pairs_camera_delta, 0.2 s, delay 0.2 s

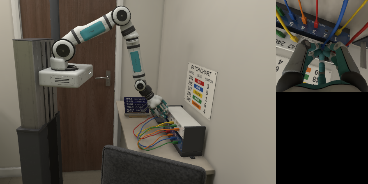R 171 144 1366, 62 76 22, 37 -53 76, 10, tips 0 -18 145, 17 2 143, 6 8 141, -7 8 141, -8 -5 140. Base. Camera 651, 5 -96 -27

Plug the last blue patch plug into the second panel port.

position x=+2 y=+0 z=+0 grip=-10 thumb thumb_x=+0 thumb_y=+7 thumb_z=-4 index index_x=-12 index_y=-4 index_z=-5 middle middle_x=-2 middle_y=-3 middle_z=-2 ring ring_x=+3 ring_y=-3 ring_z=-2 little little_x=+2 little_y=+2 little_z=-1 | base forward=+0 left=+0 turn_left=+0.0
